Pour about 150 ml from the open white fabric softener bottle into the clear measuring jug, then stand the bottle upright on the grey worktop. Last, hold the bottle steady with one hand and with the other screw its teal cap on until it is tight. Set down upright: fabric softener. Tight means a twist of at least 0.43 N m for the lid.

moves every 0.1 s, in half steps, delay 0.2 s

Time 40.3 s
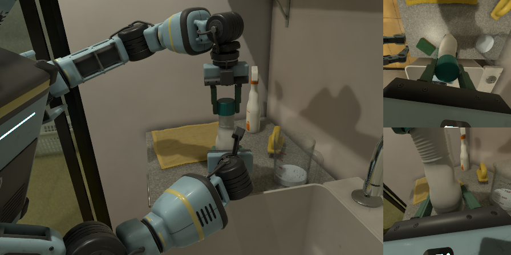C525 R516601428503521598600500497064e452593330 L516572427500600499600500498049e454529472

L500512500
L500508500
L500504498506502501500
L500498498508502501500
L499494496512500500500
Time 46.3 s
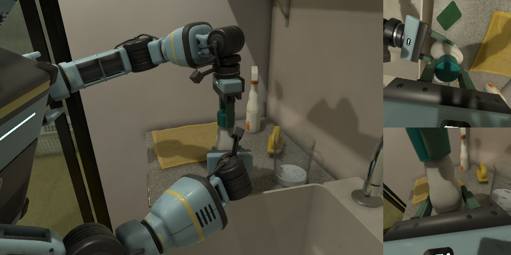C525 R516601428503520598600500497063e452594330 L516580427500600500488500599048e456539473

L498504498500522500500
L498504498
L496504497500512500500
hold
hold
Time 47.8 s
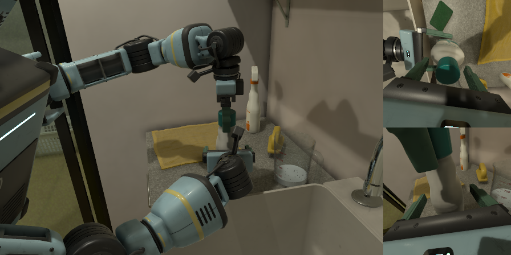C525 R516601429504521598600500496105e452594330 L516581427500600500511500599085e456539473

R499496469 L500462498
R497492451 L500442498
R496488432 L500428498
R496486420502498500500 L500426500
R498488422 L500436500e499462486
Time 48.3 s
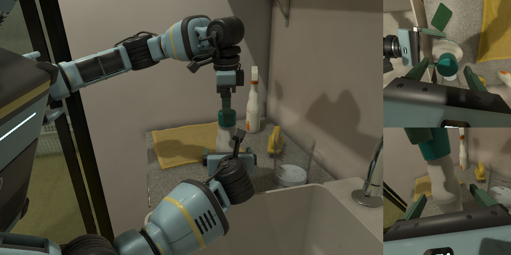C525 R516600422504521598600500496105e451597324 L516573427500600500511500599085e456536472

R498488431 L500456500e498464487
R498488445 L500476500e497478493
R497498461 L500494500e498494498
R500494480
L500502502
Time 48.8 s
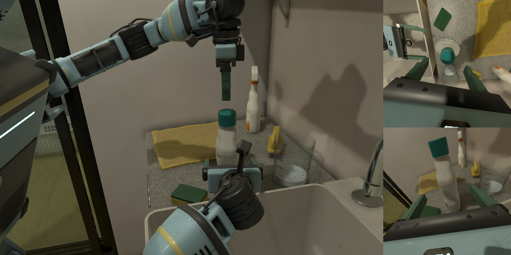C525 R515597402504521598600500496105e450603309 L516559427500600500511500599085e456528468

hold
hold
hold
R500498500
L500500500
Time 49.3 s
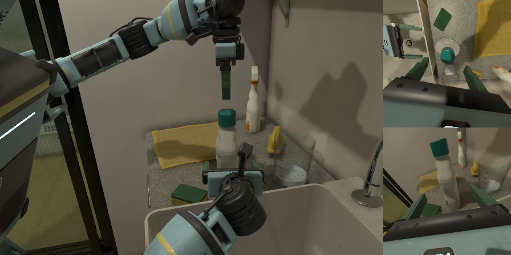C525 R515596400503520598600500497105e450603307 L516559427500600500511500599085e456527468

R500500500
hold
hold
hold
hold
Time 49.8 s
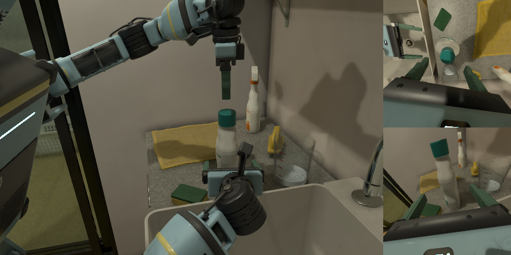C525 R515596400503520598600500497105e450603307 L516559427500600500511500599085e456527468

hold
hold
hold
hold
hold
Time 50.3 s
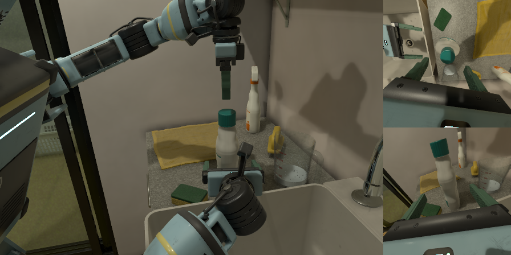C525 R515596400503520598600500497105e450603307 L516559427500600500511500599085e456527468

hold
hold
hold
hold
hold
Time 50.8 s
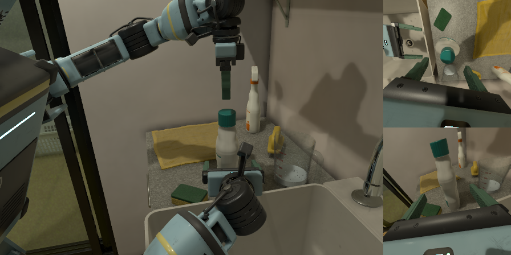C525 R515596400503520598600500497105e450603307 L516559427500600500511500599085e456527468

done
